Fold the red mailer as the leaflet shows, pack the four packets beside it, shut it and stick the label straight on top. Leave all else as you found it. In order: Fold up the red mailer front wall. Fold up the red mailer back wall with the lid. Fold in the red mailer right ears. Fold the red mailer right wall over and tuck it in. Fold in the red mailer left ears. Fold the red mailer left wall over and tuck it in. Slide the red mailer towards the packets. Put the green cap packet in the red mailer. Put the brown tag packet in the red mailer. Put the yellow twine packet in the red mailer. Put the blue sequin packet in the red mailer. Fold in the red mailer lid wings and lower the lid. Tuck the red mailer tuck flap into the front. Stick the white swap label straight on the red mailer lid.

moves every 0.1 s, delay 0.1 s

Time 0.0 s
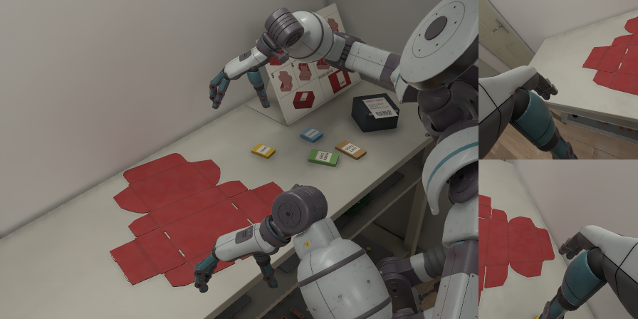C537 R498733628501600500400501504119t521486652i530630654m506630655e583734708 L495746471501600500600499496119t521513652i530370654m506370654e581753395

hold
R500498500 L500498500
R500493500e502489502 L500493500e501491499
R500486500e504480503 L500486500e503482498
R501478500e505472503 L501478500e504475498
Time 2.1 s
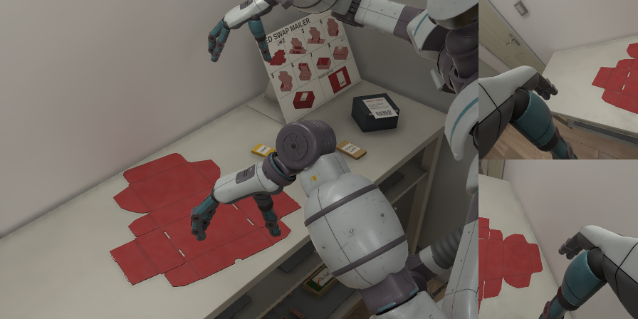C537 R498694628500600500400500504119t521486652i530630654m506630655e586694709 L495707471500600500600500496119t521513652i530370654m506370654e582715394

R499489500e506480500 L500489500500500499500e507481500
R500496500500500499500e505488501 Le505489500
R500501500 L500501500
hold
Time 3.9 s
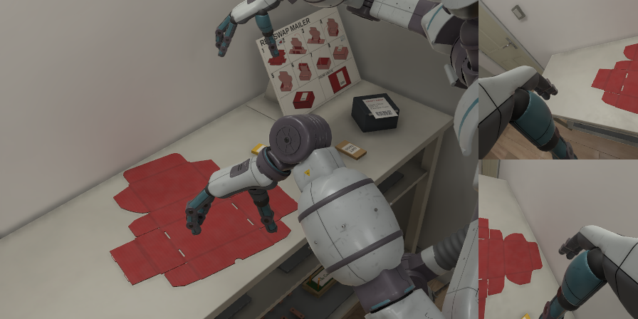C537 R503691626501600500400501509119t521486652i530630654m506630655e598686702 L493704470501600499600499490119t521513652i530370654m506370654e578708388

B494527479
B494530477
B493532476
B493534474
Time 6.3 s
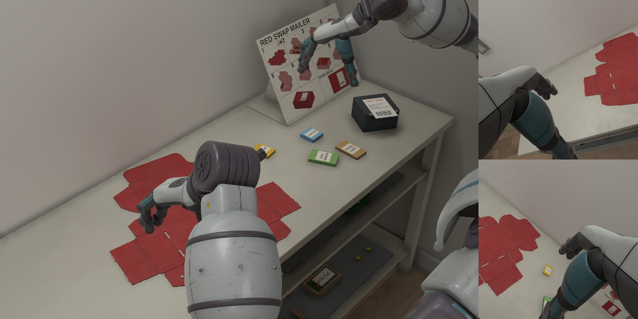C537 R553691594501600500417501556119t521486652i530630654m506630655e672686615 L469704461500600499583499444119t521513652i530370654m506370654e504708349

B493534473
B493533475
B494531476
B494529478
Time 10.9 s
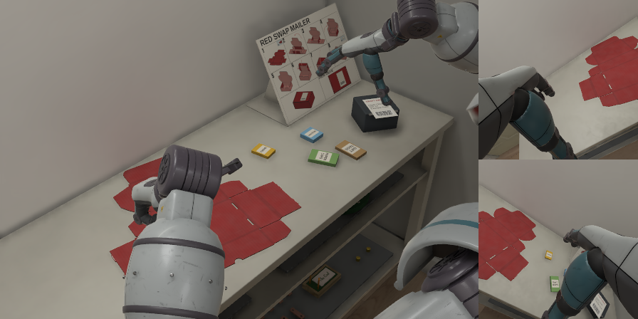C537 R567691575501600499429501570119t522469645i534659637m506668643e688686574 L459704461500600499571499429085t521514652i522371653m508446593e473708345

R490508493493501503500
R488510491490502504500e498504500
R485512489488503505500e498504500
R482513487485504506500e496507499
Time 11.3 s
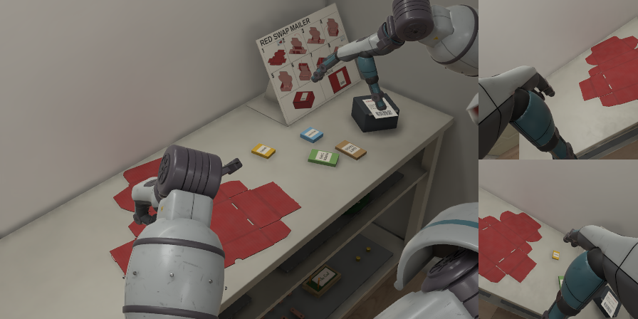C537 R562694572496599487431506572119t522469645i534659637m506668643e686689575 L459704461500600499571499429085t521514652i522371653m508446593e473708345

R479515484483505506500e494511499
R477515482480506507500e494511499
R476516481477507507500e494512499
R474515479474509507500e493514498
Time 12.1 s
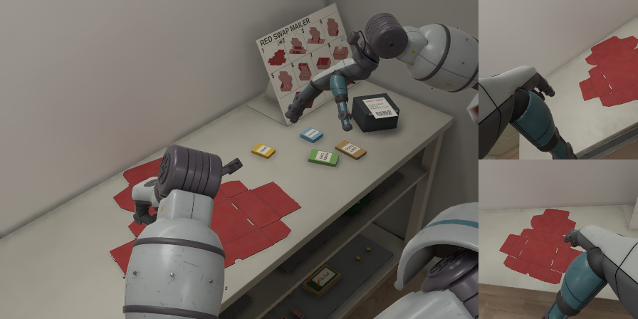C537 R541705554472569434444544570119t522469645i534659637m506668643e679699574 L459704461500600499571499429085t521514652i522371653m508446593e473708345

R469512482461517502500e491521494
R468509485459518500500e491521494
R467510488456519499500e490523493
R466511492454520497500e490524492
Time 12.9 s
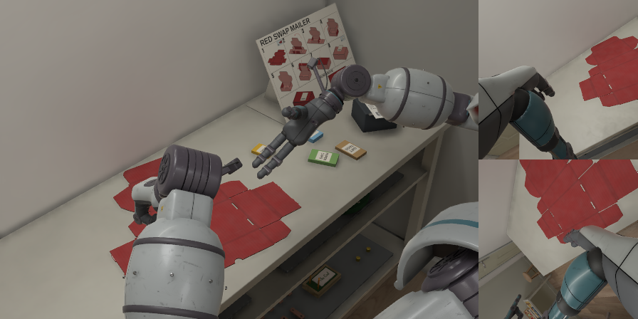C537 R513709546432482429469595505119t522469645i534659637m506668643e671715569 L459704461500600499571499429085t521514652i522371653m508446593e473708345

R468519516444522489500e491523489
R470522519442522489500e492522489
R472524522441522489500e492521489
R476527522440522488500e492518490
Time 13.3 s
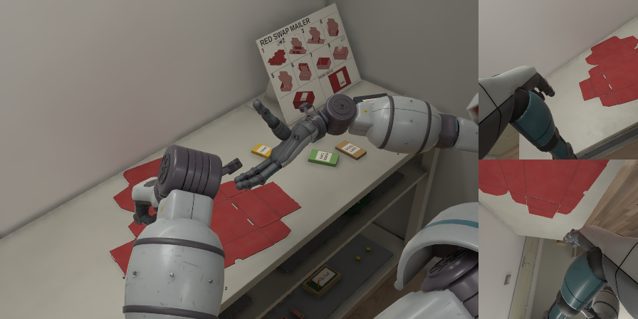C537 R499714554412456481474577441119t522469645i534659637m506668643e667725564 L459704461500600499571499429085t521514652i522371653m508446593e473708345

R479530520441521489500e492516490
R483535518442520489500
R487541516443520489500
R491546513445520488500
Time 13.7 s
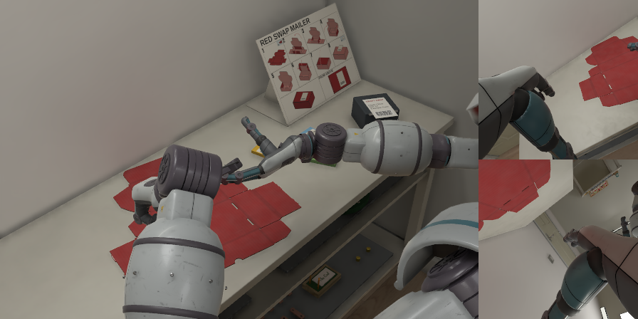C537 R490728566410479538459516410119t522469645i534659637m506668643e663732560 L459703461500600499571499429085t521514652i522371653m508446593e473708345

R495549509447520489500
R498549506449521489500
R501547505452522490500e491510493
R504540505457522490500
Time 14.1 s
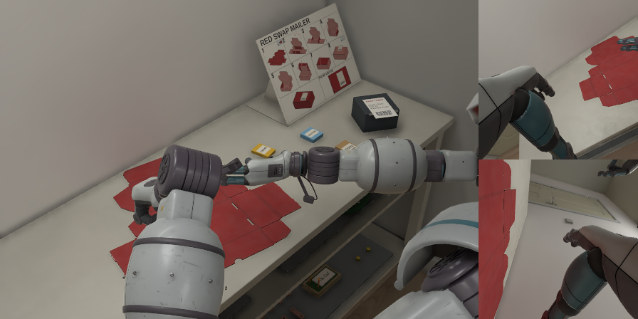C537 R488750571425531559434462435119t522469645i534659637m506668643e660737557 L459704461500600499571499429085t521514652i522371653m508446593e473708345

R506534506462522491500
R508526508467523492500e490507495
R509518510471523492500
R511511513475522493500
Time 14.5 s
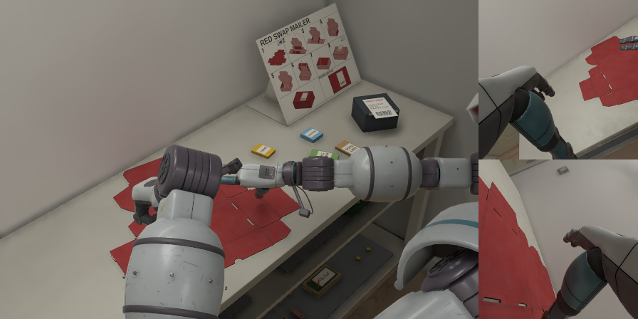C537 R492767573449570549416448486119t522469645i534659637m506668643e656741554 L459704461500600499571499429085t521514652i522371653m508446593e473708345

R511505513478521493500
R512502511480521493500e488504497
R513499511482520494500e488502498
R514498509484519494500
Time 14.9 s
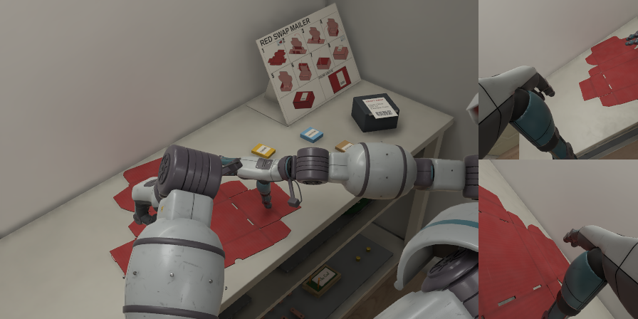C537 R497771577470589534413459529119t522469645i534659637m506668643e651742553 L459704461500600499571499429085t521514652i522371653m508446593e473708345

R515498507485517494500
R515497504486516494500
R515497501487515494500
R514497499488514494500
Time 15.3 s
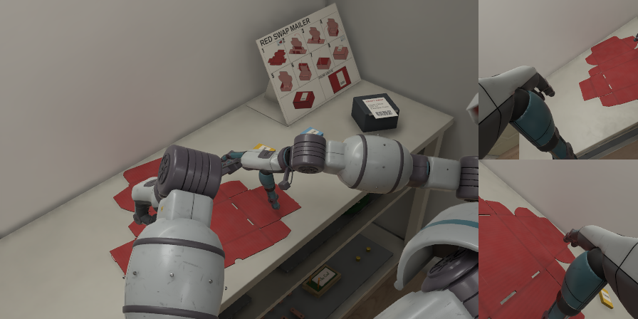C537 R504772579483597519421476557119t522469645i534659637m506668643e648744552 L459704461500600499571499429085t521514652i522371653m508446593e473708345

R514497498489513494500
R513497497490511494500
R512497497491510495500
R511497497491509495500
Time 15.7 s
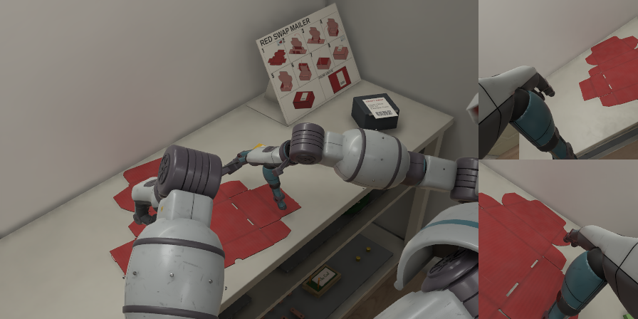C537 R510771577493600504432492573119t522469645i534659637m506668643e645744551 L459704461500600499571499429085t521514652i522371653m508446593e473708345

R510497496492508496500
R508497496494506496500
R507498496495505497500
R506499497496504497500
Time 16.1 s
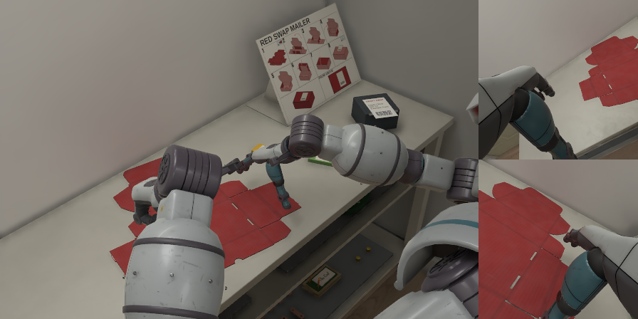C537 R514770575498600493441504581119t522469645i534659637m506668643e642745550 L459704461500600499571499429085t521514652i522371653m508446593e473708345

R505499498497503498500
R503499499498502498500
hold
hold
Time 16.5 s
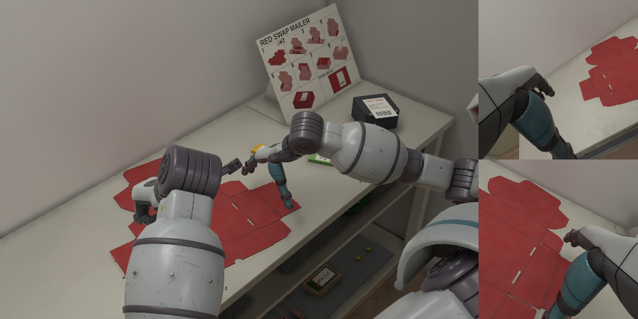C537 R517770574501599489445510583119t522469645i534659637m506668643e642745550 L459704461500600499571499429085t521514652i522371653m508446593e473708345

hold
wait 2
L499500501
L496501504
L491503508501500500500e500508508
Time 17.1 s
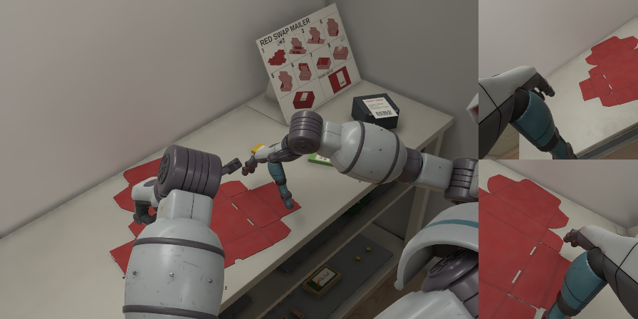C537 R517769574501599489445510583119t522469645i534659637m506668643e641745550 L459704462500600499571499429085t521514652i522371653m508446593e473708345

R500500500 L486505512502500499500e500512512
L482507516503500499500e501516516
L479509520e500517520
L476511523503501500500e502521525
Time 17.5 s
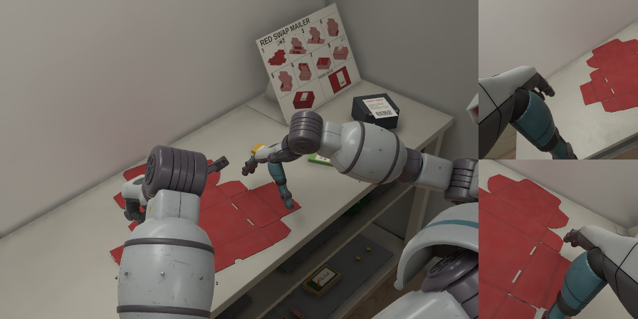C537 R517769574501599489445510583119t522469645i534659637m506668643e641745550 L452706468502600502571500429085t521514652i522371653m508446593e473714352

L473514526e502522528
L471518529503501499500e503524531
L470522532e504524535
L471527534502501500500e507526538
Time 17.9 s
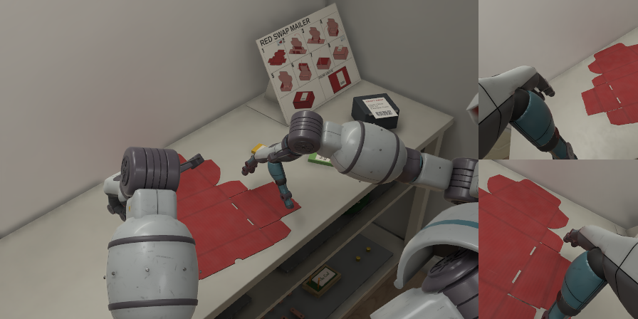C537 R517769574502599489445510583119t522469645i534659637m506668643e641745550 L442712478503600505570501428085t521514652i522371653m508446593e473720361

L472530537501501500500e509525541
L475533539500502500500e510525542
L478537540500502500500e511524544
L482540541499503500500e514523544
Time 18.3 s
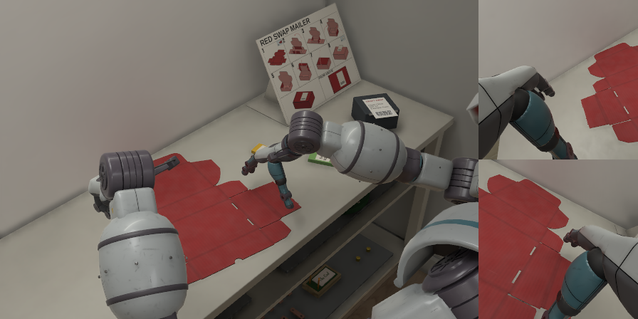C537 R517770574502599489445510583119t522469645i534659637m506668643e641745550 L431726495505600505568500426085t521514652i522371653m508446593e478732382

L486542541498503500500e515521544
L490543541497503501500e516519544
L495545540497504501500e518518542
L499542540497504501500e518515540
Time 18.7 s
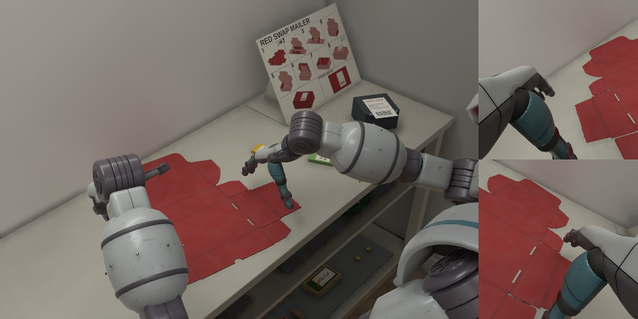C537 R517770574502599489445510583119t522469645i534659637m506668643e641745550 L427741509507600502565497424085t521514652i522371653m508446593e482738395

L503539537497504501500e518512538
L506538534496505501500e518511535
L507533531497505501500e517509531
L509530528497504501500e515507527
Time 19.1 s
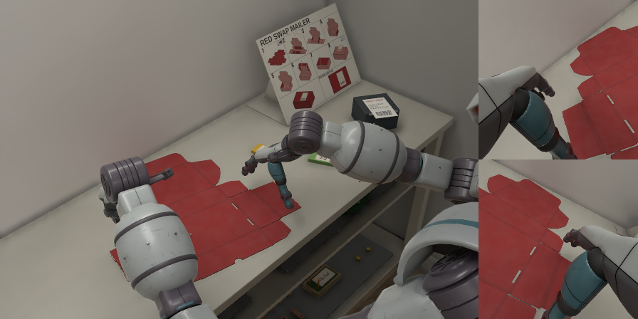C537 R517769574502599489445510583119t522469645i534659637m506668643e641745550 L428757524507600496559493420085t521514652i522371653m508446593e489743411

L509526523497504501500e513506523
L508520518498503501500e511504518
L507515514499502500500e508504513
L505509509499502500500e505502509
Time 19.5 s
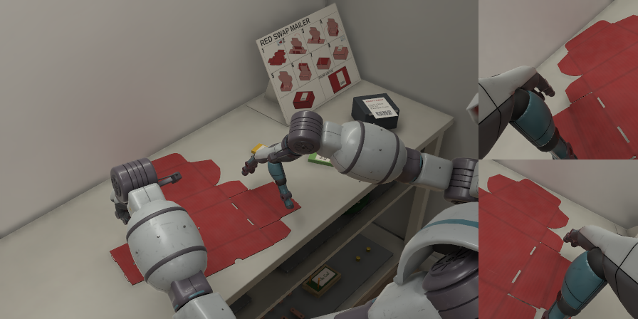C537 R517769574502599489445510583119t522469645i534659637m506668643e641745550 L431767532506600492555490417085t521514652i522371653m508446593e495745421

L503505504
hold
hold
hold
hold
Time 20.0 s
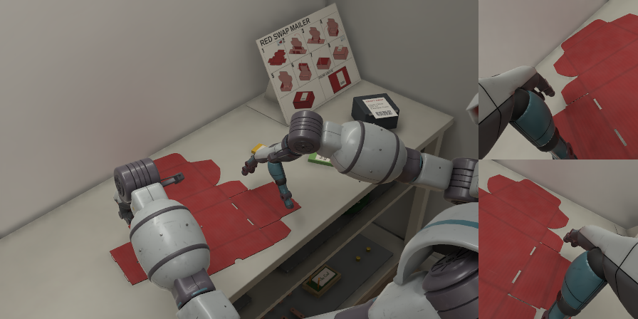C537 R517769574501599489445510583119t522469645i534659637m506668643e641745550 L433768534506599491554489416085t521514652i522371653m508446593e496746423

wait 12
R499517498 L499519499
R498533497 L498535498
R499535496 L498537497
R499522499 L498520499
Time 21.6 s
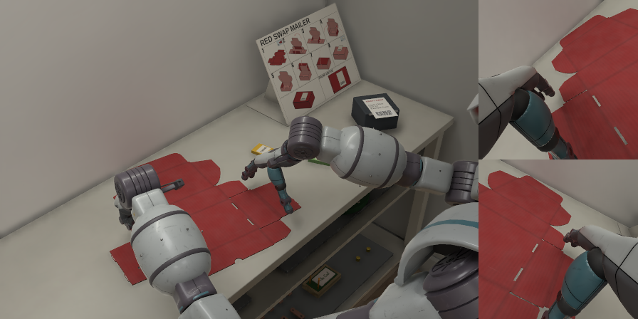C537 R516776573502599488445511583119t522469645i534659637m506668643e642747548 L432775533506599491554489416085t521514652i522371653m508446593e498748422

R500514500 L500513500
R501513500 L501513500
R501508500 L500508500
Rm499500500 L500505499
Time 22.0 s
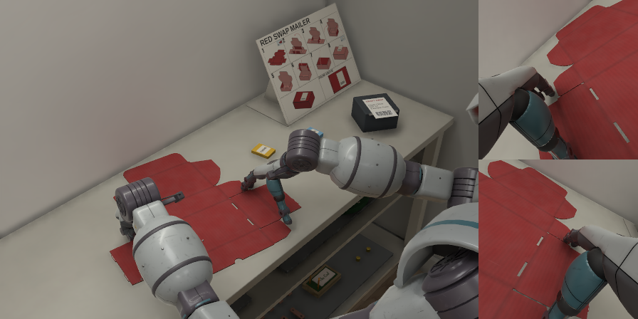C537 R516783573501599489445510583119t522469645i534659637m507668643e643749546 L432782533506599491554490416085t521514652i522371653m508446593e499749422

Rm498500500
Rm498499501
R500503501
Rm498498502
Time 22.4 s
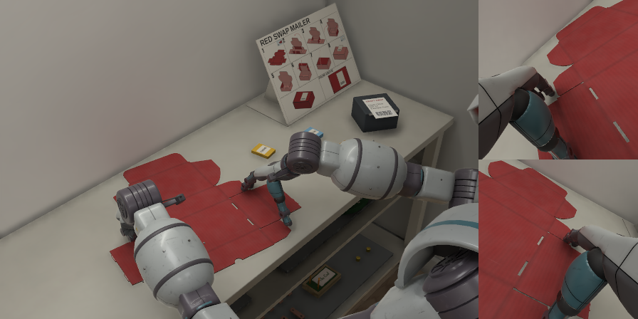C537 R516783573501599490445509583119t522469645i534659637m506669643e643750546 L432782533505600493554491416086t521514652i522370653m508446593e500750421

Rm498497502
Rm499497502
Rm499496502
Rm500497502
Rm500497501
R500502499498501499500m501497501 L501503500i500501500
R500501494 L504502498
R501500490m500498502 L509501494
R505500489499499499500 L513500490499499499500i501503501
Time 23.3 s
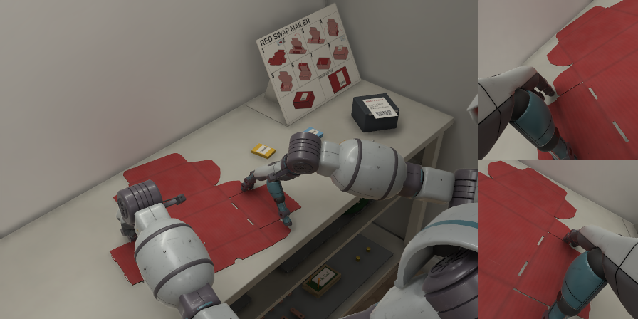C537 R516783572501599490445509583119t522469645i534659637m506668643e643750546 L433783533505600493554491416086t521514652i521369652m508446593e500750420

R508500490499497499500m500497504 L515501485499497499500i501505501
R512501490499497499500 L517501482499497499500i501506502
R514501489499496500500m501496504e516498502 L520501479499496499500i501508503
R516502487499496500500m501495503 L522501476498496499500i502508503
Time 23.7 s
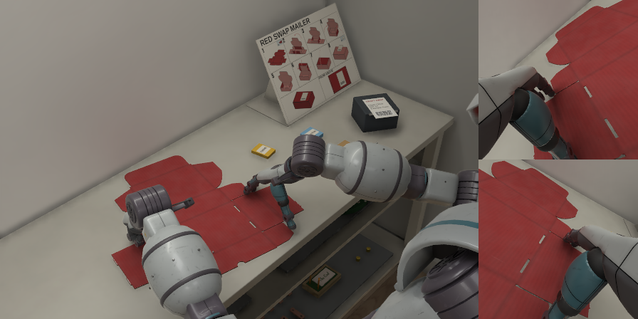C537 R519783568501599490443509582119t522469645i534659637m506669644e646751545 L438782528505600493556491418085t521514652i521371652m508446593e503755415

R517501486498495499500m501496502 L524502474498496499500i502509503
R518501485498495499500m501500499 L526502472499496499500i502508502
R518501485499495499500m502502497 L527503471499495499500i501508502
R519502484499495499500m502503496 L528503470498495499500
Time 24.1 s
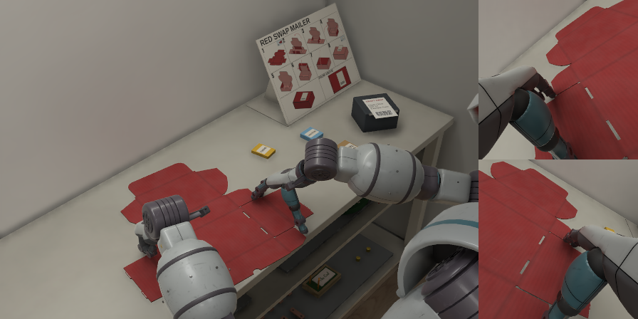C537 R526783563502599490438509578119t522469645i534659637m506669644e654750545 L447782518505600493561491421083t521514652i522376654m508446593e508761405

R518501485499495499500 L528503471498495499500i501506501
R518501486499495499500m500498501 L527503472498495498500i501506501
R516500487499495500500m499493505 L525503474498496498500
R515501487499495500500m498492507e517495502 L523503476498496498500i500506501
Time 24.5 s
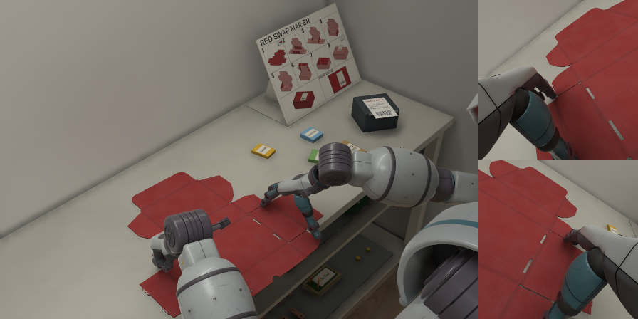C537 R533783557503599490433510574119t522469645i534659637m507672639e662750545 L458782507506600494567492426081t521514652i523378655m508446593e515767394

R513501489499496499500m497494506 L521504478498497498500i500506502
R511502490499497499500m497494506 L518504481498497498500i500507502
R508502493499498499500m499492506 L514503485
R505502496m501489507 L508503492498499499500
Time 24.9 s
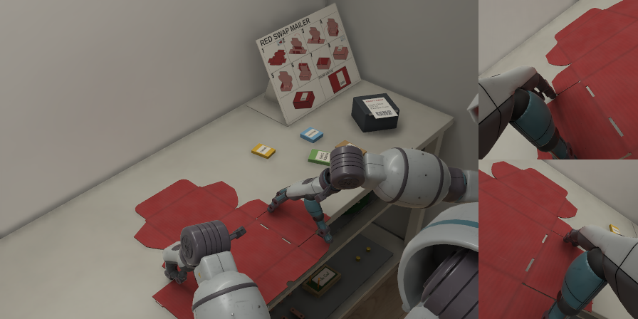C537 R538783552503599490429509570119t522469645i534659637m504671642e669749545 L466782498506600495570492429082t521514652i522378655m508446593e521770386

Rm503491505
Rm505495503
Rm506498500 Li500505501
Rm506499499 Li500504500
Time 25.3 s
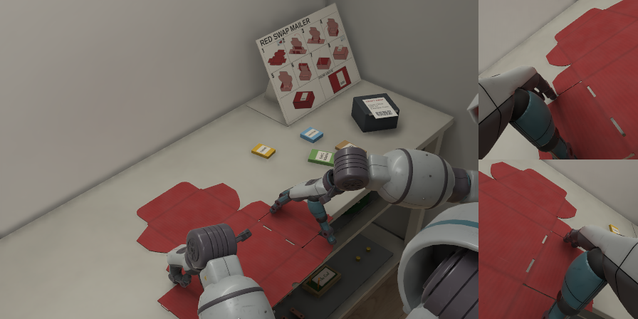C537 R540782552503600491429508569119t522469645i534659637m505668644e671748545 L468782496506600494571492430080t521514652i522380656m508446593e522770384

R499503499m505501498 Li500503500
Rm501500499
Rm497499501
Rm494497503
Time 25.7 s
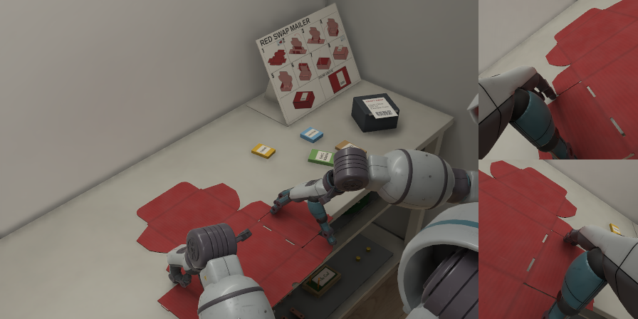C537 R540783551503599490429509570119t522469645i534659637m509670641e670749545 L468782496506600494571492430081t521514652i522379655m508446593e522770384

Rm492496504
Rm492494505 Li501505501
Rm493493505
Rm495493505 Li501506502
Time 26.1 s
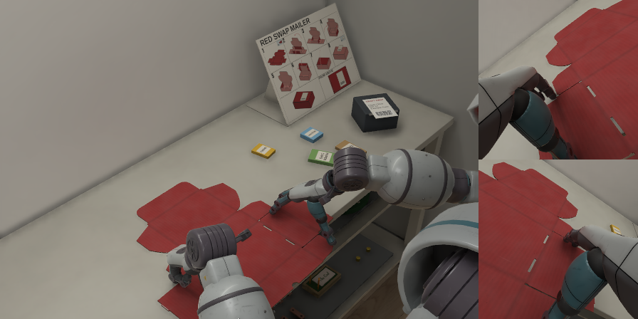C537 R539783551503600491428508569119t522469645i534659637m503668644e670748545 L468782496506600494571492430081t521514652i522379655m508446593e522770384

Rm498493504
R500503505498500498500m501494503 L501504500498498498500i500507502
R499503508498499498500m503496501 L503504501i500506501
R501503504498500499500m505498500 L504504500i500505501
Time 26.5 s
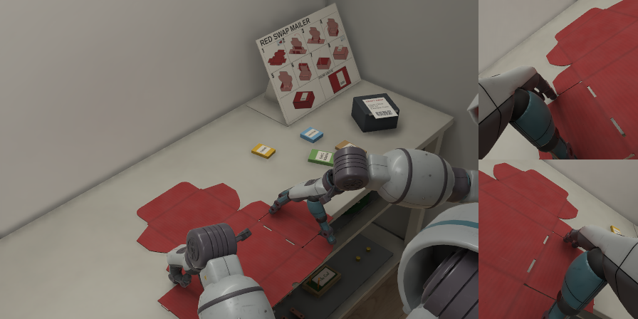C537 R539782552503600491427508568119t522469645i534659637m504666645e670748545 L468782496507600494572491431080t521514652i522380656m508446593e522771384

R505503496498502499500m505501498 L505504497498501499500i501504501
R508503490498504498500m503504497 L505504495498502499500
R508502488m501503499 L505504494499503499500i502505501
R505502492499502499500m497499502 L504503496499502498500i502505501
